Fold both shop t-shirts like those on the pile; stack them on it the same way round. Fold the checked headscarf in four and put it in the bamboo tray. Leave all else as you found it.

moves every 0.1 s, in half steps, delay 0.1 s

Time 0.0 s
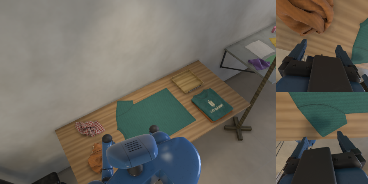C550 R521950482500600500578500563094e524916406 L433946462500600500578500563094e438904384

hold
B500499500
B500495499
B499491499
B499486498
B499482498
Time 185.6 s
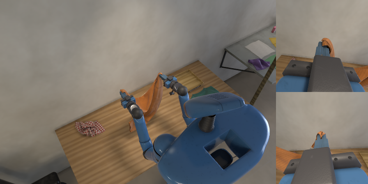C550 R536829565438510578578499563003e598891484 L461825524449507586586500551002e511888435

R497598486495486494500 L495426486504492502500
R497594486496486496500 L495426488504492502500
R497590488493486495500 L497426490504492504500
R499580488493486495500 L499428492504492504500
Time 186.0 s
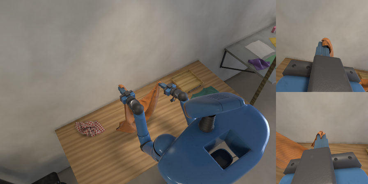C550 R535851563431515570571499570003e608897473 L460809521444503583583500556002e506881445

R501570488493486495518 L499432494504494502500
R503562488496488496500 L502434498502494502500
R503554488498488498540 L504436500502494502500
R507550487498488498539 L506438501502494502500
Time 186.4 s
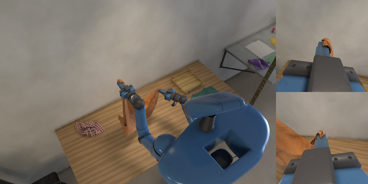C550 R535867560425521563564500577006e614899466 L460793520440500580580500560002e503871455

R509542487500488498540 L508442501502494502500
R511536485500488498534 L508446503
R513526485500490500521 L509450505502496500500
R512520483498488500500 L508456503502496500500
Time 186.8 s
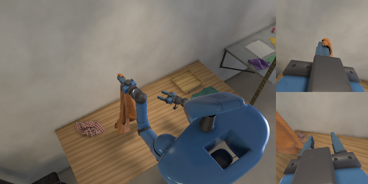C550 R537878557419522555556500583070e618900460 L462779521437499577577500563002e503858466

R514514481500486500500 L508458503500496502500
R518510478502484502500 L509462505500496502500
R522508478500484502500 L511464505
R526508477500486502500 L511468505502498500500
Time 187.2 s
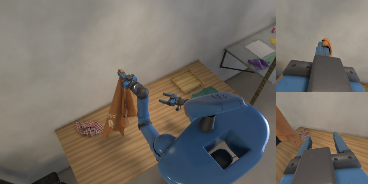C550 R540881553414521547548500588070e619900458 L463772522435498576576500565002e504852470

R526506475500486502500 L510468503
R526506473500486502500 L510472503500496500500
R528506475500488500500 L510474503
R528506475500490500500 L509476505
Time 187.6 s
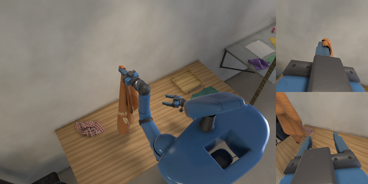C550 R546883548409520537538500592070e621900455 L465765523433498575575500567002e506846474

R528504475500490502500 L509478505502498500500
R526502475502488502500 L508480503
R526502475502490502500 L508482503500498502500
R526502475500492500500 L506484503
